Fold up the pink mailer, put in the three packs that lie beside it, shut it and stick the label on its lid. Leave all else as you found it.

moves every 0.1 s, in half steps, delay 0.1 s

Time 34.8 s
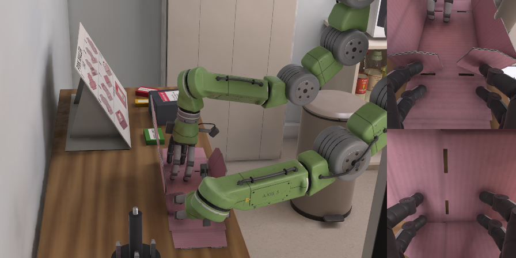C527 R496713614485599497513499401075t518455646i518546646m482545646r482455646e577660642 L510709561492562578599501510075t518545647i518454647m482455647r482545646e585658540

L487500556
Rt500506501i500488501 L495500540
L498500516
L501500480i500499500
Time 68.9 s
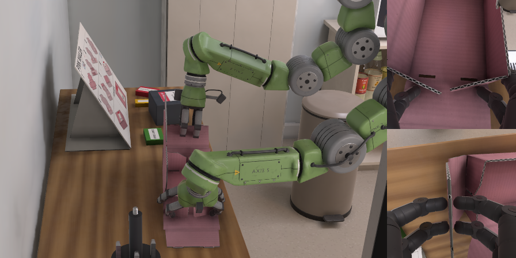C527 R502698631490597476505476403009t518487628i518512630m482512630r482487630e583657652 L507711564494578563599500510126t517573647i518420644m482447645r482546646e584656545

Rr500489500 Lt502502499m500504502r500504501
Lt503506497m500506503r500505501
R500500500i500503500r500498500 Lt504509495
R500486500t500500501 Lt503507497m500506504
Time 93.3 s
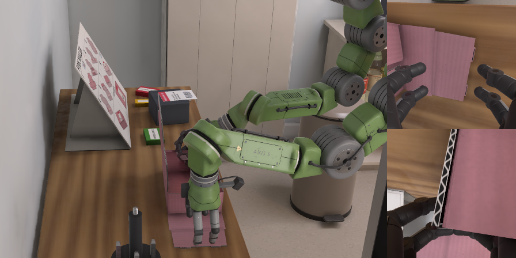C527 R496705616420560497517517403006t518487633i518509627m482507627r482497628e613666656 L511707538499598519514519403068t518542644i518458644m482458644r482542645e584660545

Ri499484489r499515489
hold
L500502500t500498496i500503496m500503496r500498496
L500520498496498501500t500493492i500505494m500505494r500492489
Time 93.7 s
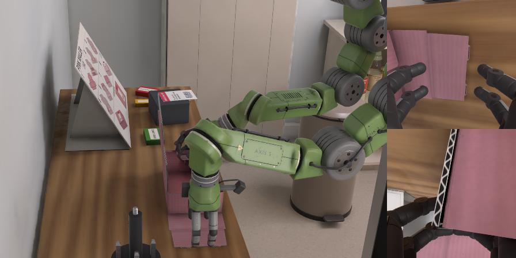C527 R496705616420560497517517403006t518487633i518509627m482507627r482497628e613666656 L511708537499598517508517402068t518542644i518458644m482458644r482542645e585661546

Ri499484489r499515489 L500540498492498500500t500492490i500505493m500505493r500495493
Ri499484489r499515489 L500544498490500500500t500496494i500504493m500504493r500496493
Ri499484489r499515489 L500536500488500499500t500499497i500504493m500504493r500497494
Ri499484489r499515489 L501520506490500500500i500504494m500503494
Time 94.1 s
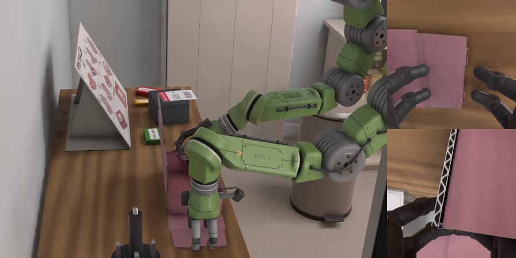C527 R496705616420560497517517403006t518487633i518509627m482507627r482497628e613666656 L511715536499599513509513401055t518535635i518464637m482464637r482535636e585663547

Ri499484489r499515489 L501510515494500501500t500500499m500502496
Ri499484489r499515489 L502508519t500498498
Ri499484489r498515489 L502506519500500500500t500497499i500502499m500502499r500498499
Ri499484489r498515489 L501504513t500496502i500507498m500507498r500493498
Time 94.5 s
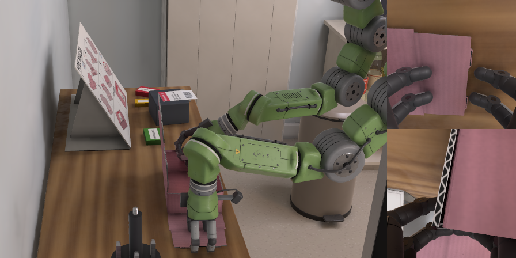C527 R496705616420560497517517403006t518487633i518509627m482507627r482497628e613666656 L510717538499600507509507401051t518535633i518468631m482468631r482532631e586664549

Ri498484489r498515489 L501500504504498499500t500493501i500511496m500512496r500488496
Rt501519485i498484489r498515489 L501492502524500502500t500499499i500498500m500498500r500501500
Ri498484489r498515489 L501482502546500505500r500502501
Ri498484489 L500470500556500507500t500501498m500492503r500503501
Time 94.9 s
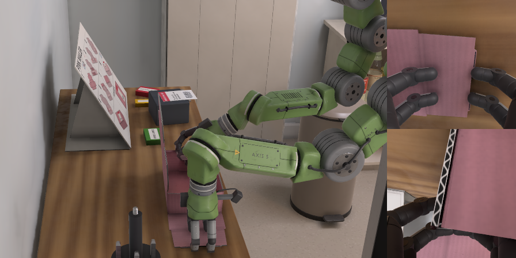C527 R496705616420560497517517403006t518487633i518509627m482507627r482497628e613666656 L511717539499599513509513401040t518531633i518475629m482476628r482530630e586663548

Rt499519486i498484489 L500466498556500507500t500499497
Ri498484489 L500466500550500505500
Ri499484489r500516488 L499466504540500503500t500497498
Ri499484489 L500466510530500503500t500496499
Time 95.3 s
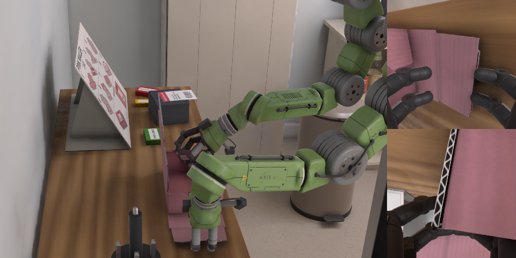C527 R496705616420560497517517403006t519488633i518509627m482507627r482496628e613666656 L510710540495586550508550414051t518535631i518468631m482468631r482534631e584660539

Ri499484489 L500470518522500501500t500495499r500499500
Ri499484489 L499476531512500501500
Ri499484489 L499482539r500499501
Ri499484489 L500490545494500499500t500496500r500499501
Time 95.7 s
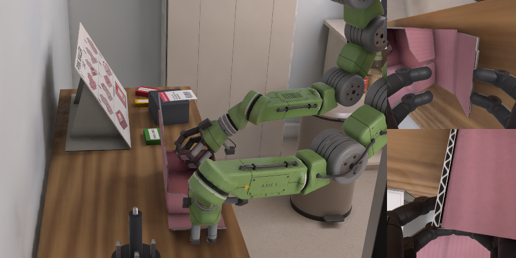C527 R496705616420560497517517403006t519487633i518509627m482507627r482497628e613666656 L510703543493577563507564423049t518533630i518468631m482468631r482533630e583658537

Ri499484489 L496494542486500497500t500498501
Ri499484489 L498498528490500498500
Ri499484489 L500498510t500499501
Ri499484489
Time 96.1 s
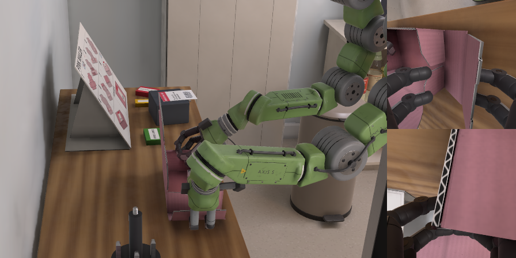C527 R496705616420560497517517403006t519488633i518509627m482507627r482497628e613666656 L509702550494581559507559420047t518531630i518468631m482468631r482532631e584658541

Ri499484489
Ri499484489 Lt500497500i500503500m500503499r500497499
Ri499484489r500515489 L500502498500498502500t500501500i500505500m500505499r500495499
Ri499484489 L501504496
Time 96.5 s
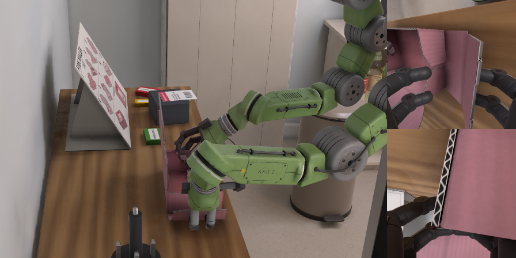C527 R496705616420560497517517403006t519487633i518509627m482507627r482497628e613666656 L509702550494581559507559420046t518531631i518468631m482468631r482532631e584658541

Ri499484489 L504506493497498503500i500505500m500505500r500498500
Ri499484489 L504504491497498505500i500505500m500505500r500501500
Ri499484489 L504506493499496506500i500505500m500505500r500501500
Ri499484489 L502506492499496504500i500505500m500505500
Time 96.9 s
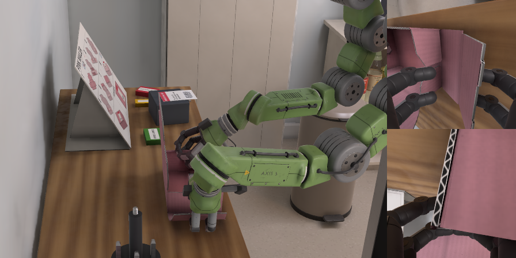C527 R496705616420560497517517403006t519488633i518509627m482507627r482496628e613666656 L510703549491581558507558419041t518532631i518474630m482474631r482530631e586660541

Ri499484489 L502506490497498503500i500505500m500505500
Ri499484489 L502506490497498503500i500505500m500505500
Ri499484489 L504506493499498504500i500505500m500505500
Ri499484489 L503504495499498504500i500505500m500505500
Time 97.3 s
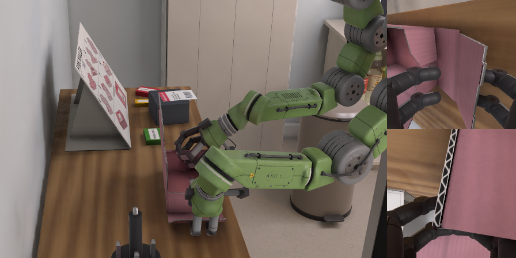C527 R496705616420560497517517403006t519487633i518509627m482507627r482496628e613666656 L510705547488582556507557418036t518532631i518480630m482480630r482531631e588661541

Ri499484489 L501504494499498504500i500505500m500505500
Ri499484489 L501502494497498503500t500501501i500505500m500505500
Ri499484489 Li500505500m500505500
Ri498484489 Li500505500m500505500
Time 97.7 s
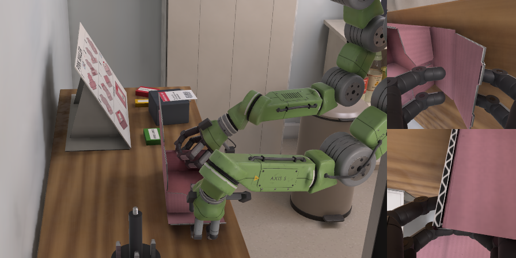C527 R496705616420560497517517403006t519487633i518509627m482507627r482497628e613666656 L510706545485582556507557418030t518532631i518486630m482485630r482531631e590662541

Ri498484489 L501500502i500505500m500505500
Ri498484489 Li500505500m500505500
Ri498484489 Li500505500m500505500
Ri498484489 Li500505500m500505500
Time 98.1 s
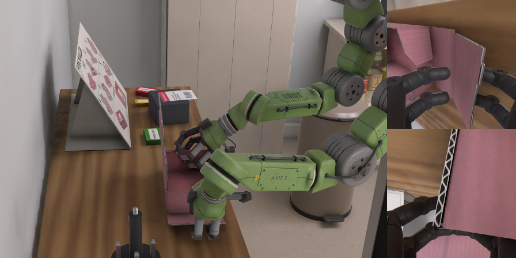C527 R496705616420560497517517403006t519487633i518509627m482507627r482497628e613666656 L510706545485582555507557418026t518533632i518491631m482491631r482531631e590662542

Ri498484489 Lt500498500i500503498m500503498r500495498
Ri498484488 Lt500494499i500506495m500506495r500489496
Ri498484488 Lt500490497i500510492m500510492r500484494
Ri498484488 Lt500491497
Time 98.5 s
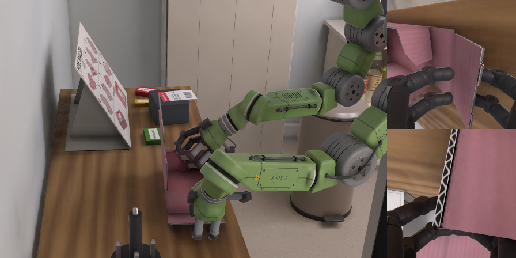C527 R496705616420560497517517403006t519487633i518509627m482507627r482496628e613666656 L510706545485582555507557418019t518531632i518496629m482496629r482528630e590662542

Ri498484488 Lt500490496i500510496m500510496r500487497
Ri498484488 Lt500491497i500512497m500510498r500487497
Ri498484488 Lt500493498m500510498
Ri498484488 Li500511495m500510496r500486495
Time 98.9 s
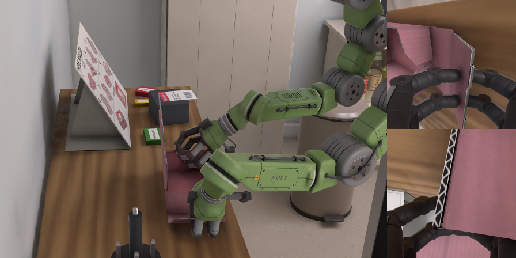C527 R496705616420560497517517403006t519488633i518509627m482507627r482497628e613666656 L510706545485582555507557418001t518520628i518503626m482504625r482520628e590662542

Ri498484488 Li500510493m500509494
Ri498484488 Li500510492m500509493r500486493
Ri498484488 L501496502496500499500
Ri498484488 L500486508488500499500
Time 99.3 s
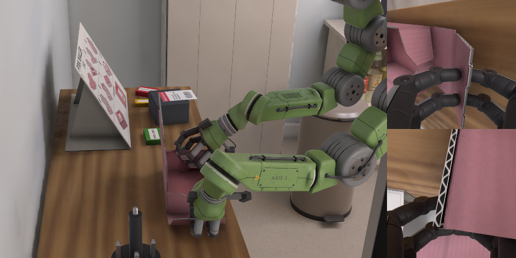C527 R496705616420560497517517403006t519488633i518509627m482507627r482497628e613666656 L510706545485582555508557418000t518520630i518504628m482505627r482520630e590662542

Ri498484489 L500476516476502498500
Ri498484489e500498500 L498466526464502498500e500502529
Ri498484488 L497462538453500497500
Ri498484488 L497462549448500496500
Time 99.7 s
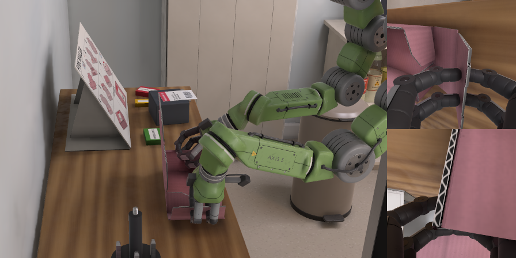C527 R496705616420560497517517403006t519488633i518509627m482507627r482496628e613666656 L510701549486592537508539408000t518520629i518504628m482505627r482520629e590662545

Ri498484488 L495464556444502493500
Ri498484488 L496472561442502493500
Ri498484488 L496480563448500496500m500510493
Ri498484489r500515490 L497488559462500497500
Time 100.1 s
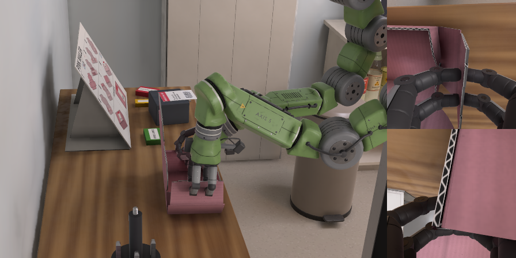C527 R496705616420560497517517403006t519488633i518509627m482507627r482496628e613666656 L509694560490599497509498400000t518519629i518505628m482505627r482519629e587660556

Ri498484489 L496494544476500497500
Ri498484488 L499498522m500510492
Ri498484488 L501502496502502500500
Ri498484488 L503502470516502502500
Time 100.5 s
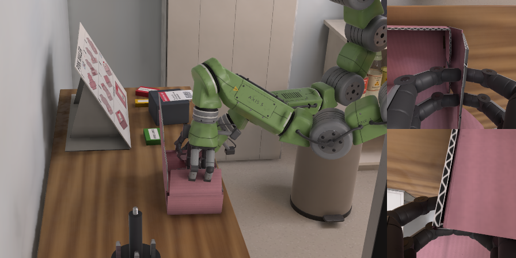C527 R496705616420560497517517403006t519488633i518509627m482507627r482496628e613666656 L508693567491598482509483402000t518519629i518505628m482505627r482519629e585658563

Ri498484488 L505506450530500503500
Ri498484488 L508514438545500502500
Ri498483488 L506514448542500504500
Ri498484488 L504506472524500503500
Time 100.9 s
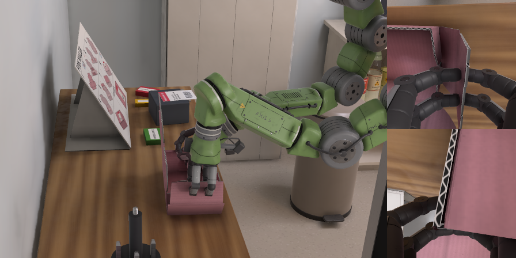C527 R496705616420560497517517403006t519488633i518509627m482507627r482496628e613666656 L509695557489599507509508401000t518520629i518505628m482505627r482519629e587659556

Ri498484488
Ri498483488r500516488
Ri498483488
Ri498483488
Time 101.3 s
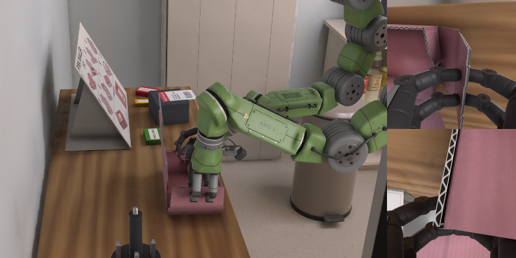C527 R496705616420560497517517403006t519488633i518509627m482507627r482497628e613666656 L509696555488598513509514401000t518520629i518505628m482505627r482519629e589660553

Ri498483488 Lt500497500i500506496m500506496r500492497
Ri498483488 Lt500499500i500501500m500501500r500499500
Ri498483488 Lt500501500i500499500m500499500r500501500
Ri498483488 Lt500502499i500498500m500498500r500501500
Ri498483488 Lt500502499i500498499m500497499r500502499
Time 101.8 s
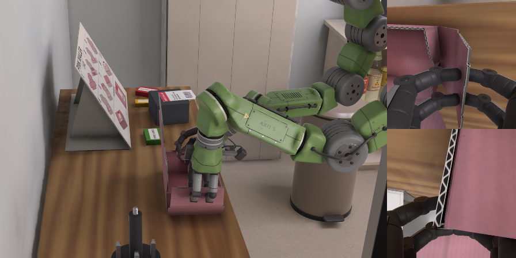C527 R496705616420560497517517403006t519488633i518509627m482507627r482497628e613666656 L509696555488598513509514401000t518520630i518504628m482504628r482521630e589660553

Ri498483488 Lt500503500i500497500m500497500r500502500
Ri498483488 Lt500506500i500487501m500487502r500508500
Ri498483488 Lt500510501i500475502m500475503r500516505
Ri498483488 Lt500509502i500474502m500474503r500519508
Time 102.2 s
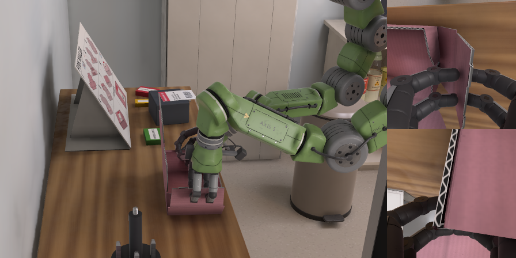C527 R496705616420560497517517403006t519488633i518509627m482507627r482497628e613666656 L509696555488598513509514401008t518524629i518500628m482500627r482524630e589660553

Ri498483488 Lt500505502i500479502m500479502r500511507
Ri498483488 Lr500501502
Ri498483488 Lr500495497
Ri498483488r500515489 Lt500499500r500493494
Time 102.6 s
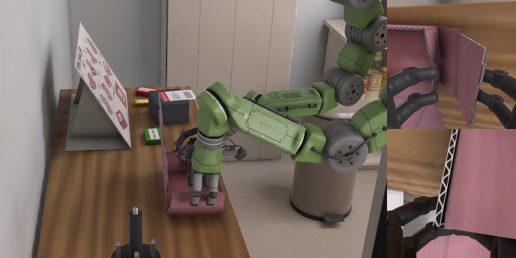C527 R496705616420560497517517403006t519488633i518509627m482507627r482497628e613666656 L509696555488598513509514401043t518533632i518474631m482474631r482540637e589660553

Ri498483488 Lt500499499r500494494
Ri498483488 Lr500495496
Ri498483488 Lt500499499r500499498
Ri498483488 Lt500499500i500502499m500502499r500499499
